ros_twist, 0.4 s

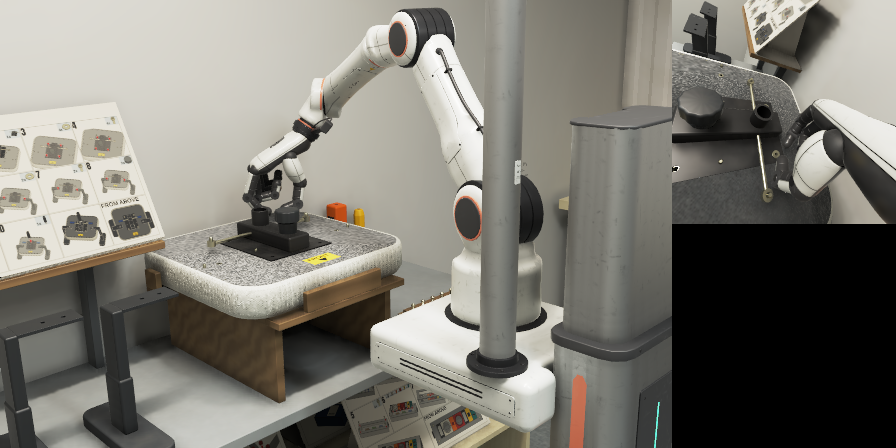R 699 -28 283, -6 2 -100, 58 81 -2, 5, tips 24 47 155, 25 87 157, 9 61 99, -14 57 89, -31 56 80. Base. Camera -692 1026 748, 72 -64 -27, -67 -74 -3

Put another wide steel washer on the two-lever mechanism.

twist: {linear: {x: -0.107, y: -0.178, z: 0.058}, angular: {x: -0.01, y: -0.02, z: -0.10}}
gripper: {position: 0.005}
thumb: {thumb_x: 0.000, thumb_y: 0.000, thumb_z: 0.000}
index: {index_x: 0.001, index_y: 0.001, index_z: -0.003}
middle: {middle_x: 0.000, middle_y: 0.001, middle_z: 0.007}
ring: {ring_x: 0.000, ring_y: 0.000, ring_z: 0.009}
little: {little_x: 0.001, little_y: 0.000, little_z: 0.006}
cmd_vel: {linear: {x: 0.000, y: 0.000}, angular: {z: 0.000}}
